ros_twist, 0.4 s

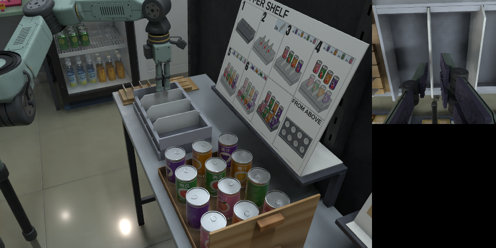R 655 135 128, 0 0 -100, -3 -100 0, 16. Base. Camera 385 -776 655, 29 75 -59, 93 -37 -1

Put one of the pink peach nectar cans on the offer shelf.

twist: {linear: {x: 0.005, y: -0.212, z: 0.085}, angular: {x: 0.00, y: -0.01, z: -0.80}}
gripper: {position: 0.023}
cmd_vel: {linear: {x: 0.000, y: 0.000}, angular: {z: 0.000}}
